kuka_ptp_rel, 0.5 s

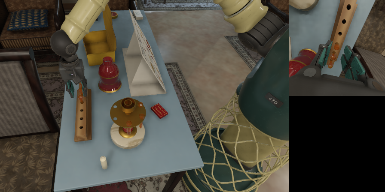R joints 137 37 8 93 -45 -50 -58, 762 -488 139, 0 -1 -100, 93 -36 0, 38. Torso joints 585. Base. Camera 850 91 747, -40 -52 -76, -84 53 7

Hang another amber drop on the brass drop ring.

PTP_REL {A1 -1.03, A2 -0.09, A3 -0.03, A4 -0.03, A5 -0.12, A6 1.00, A7 0.11}
